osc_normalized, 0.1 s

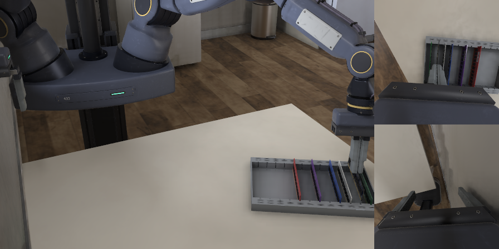R 420 -201 193, 0 0 -100, 0 -100 0, 110. L 619 534 60, 25 -8 -97, -31 -95 0, 0. Camera 1272 51 598, -85 16 -50, 20 98 -2

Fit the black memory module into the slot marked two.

[0.000, 0.000, 0.000, 0.000, 0.000, 0.000, -1.00, 0.000, 0.000, -0.012, 0.000, 0.000, 0.000, 1.00]
